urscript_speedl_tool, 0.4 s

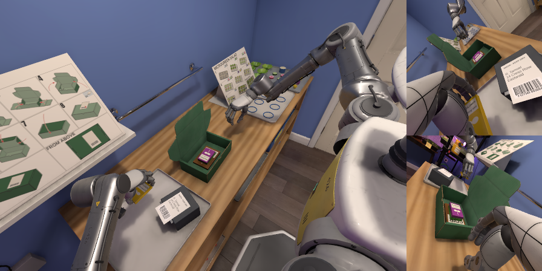R 138 640 764, -19 98 -8, -90 -21 -38, 27, tips 15 29 134, 25 72 136, 7 73 135, -11 72 131. L -270 632 359, -12 98 13, -56 4 -83, 79, tips 11 -2 134, 25 -97 135, 7 -98 135, -11 -92 131. Base. Camera 762, -4 69 72, 100 5 0

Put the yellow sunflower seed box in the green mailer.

speedl(in_tool([0.000, 0.000, 0.000, 0.00, 0.00, 0.00]), a=5) # right
rq_move(188) # right
set_thumb([0.000, 0.000, 0.000]) # right
set_index([0.000, 0.000, 0.000]) # right
set_middle([0.000, 0.000, 0.000]) # right
set_ring([0.000, 0.000, 0.000]) # right
speedl(in_tool([0.117, -0.190, -0.018, -0.02, 0.28, -0.03]), a=5) # left
rq_move(97) # left
set_thumb([0.000, 0.000, 0.000]) # left
set_index([0.000, 0.000, 0.000]) # left
set_middle([0.000, 0.000, 0.000]) # left
set_ring([0.000, 0.000, 0.000]) # left
set_base([0.000, 0.000, 0.000])
